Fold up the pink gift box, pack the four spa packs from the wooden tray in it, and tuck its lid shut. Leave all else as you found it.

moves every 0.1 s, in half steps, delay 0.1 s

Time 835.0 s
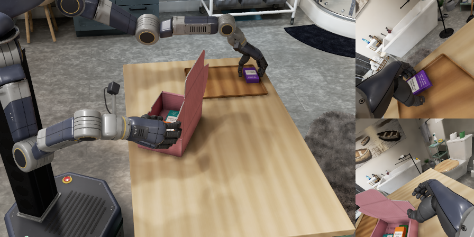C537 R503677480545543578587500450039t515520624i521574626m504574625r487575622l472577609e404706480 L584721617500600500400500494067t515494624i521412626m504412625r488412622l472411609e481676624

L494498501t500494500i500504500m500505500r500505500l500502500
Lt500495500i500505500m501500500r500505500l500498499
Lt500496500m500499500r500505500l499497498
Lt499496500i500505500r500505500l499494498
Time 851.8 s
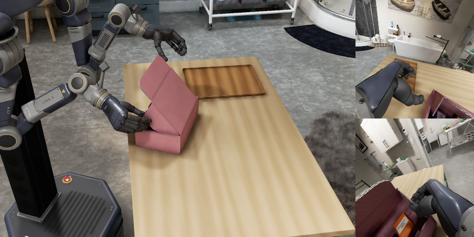C537 R486698510589543514515500401000t516537624i519552625m504551625r488549621l472548609e371718518 L508677582542568440413511451062t515492624i521414626m504414625r487414621l472412610e431716608

L524444482529522510500e635444462
L519448474529522510500
L517452470529520510500
L510458466526518508500e567440463
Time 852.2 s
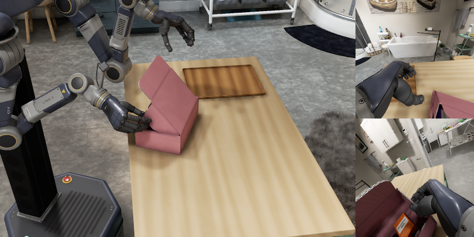C537 R486698510589543514515500401000t516537624i519552625m504551625r488549621l472548609e371718518 L513668578529582450407513466062t515492624i521414626m504414625r487414621l472412610e452707603

L506466466520516506500e524448413
L500472460520516506500e485446363
L492478440523518508500e465440360
L486482424527520510500e463440389
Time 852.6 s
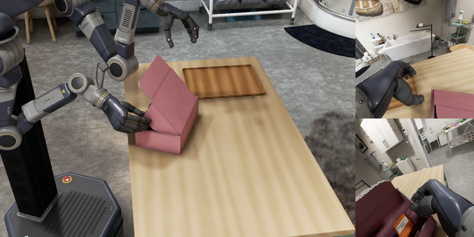C537 R486698510589543513515500401000t516537624i519552625m504551625r488549621l472548609e370718518 L514661570518591461402511481062t515492624i521414626m504414625r487414621l472412610e459694584

L479484415529522510500e464446416
Rt498515494 L477488408529522510500e465454434
L472494400528520509500e463464447
L469498398526518508500e453464448
